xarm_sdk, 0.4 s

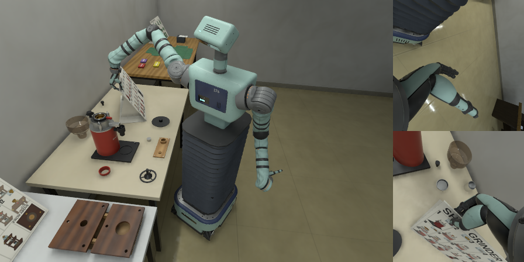R 154 -661 969, -38 32 -87, 67 -56 -49, 0, tips 14 33 104, 22 42 105, 4 44 105. L -131 396 653, -89 45 7, 30 49 82, 81, tips 13 10 103, 18 -89 104, 3 -90 105. Base. Camera 894 466 1633, -65 -44 -62, -59 81 5
right.set_servo_cartesian([154.2, -660.8, 968.5, -150.4, 0.2, 50.1])
right.set_gripper_position(0)
right.move_thumb(14.0, 32.8, 104.1)
right.move_index(21.9, 42.5, 104.9)
right.move_middle(4.1, 43.6, 105.0)
left.set_servo_cartesian([-131.0, 395.9, 652.6, 85.4, -35.0, -113.9])
left.set_gripper_position(850)
left.move_thumb(12.7, 10.3, 103.3)
left.move_index(17.8, -89.0, 104.3)
left.move_middle(3.5, -89.5, 105.2)
base.move(0.0, 0.0, 0.0)

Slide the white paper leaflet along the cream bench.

right.set_servo_cartesian([156.3, -658.9, 968.9, -150.3, 0.1, 50.1])
right.move_thumb(15.0, 51.9, 95.5)
right.move_index(16.5, 30.1, 99.1)
right.move_middle(4.3, 37.0, 102.1)
left.set_servo_cartesian([-131.0, 395.9, 652.6, 85.4, -35.1, -113.8])
base.move(-0.2, 0.0, 0.0)
